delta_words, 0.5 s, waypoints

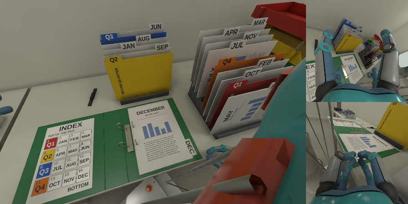R 200 439 110, -96 15 24, 28 54 79, 11, tips 0 -12 123, 11 0 123, 0 13 122, -12 0 123. L -310 139 154, 52 18 84, 9 -98 16, 126, tips 0 73 123, 73 0 123, 0 -73 123, -73 0 123. Base. Head -40 52. Camera 1214, 0 79 62, 100 0 0

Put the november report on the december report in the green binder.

R right 54 up 119 away 4 tipaway 7 ccw 29 tipright 13 open 2t500499500i503500501m500501501r499500501 L right 0
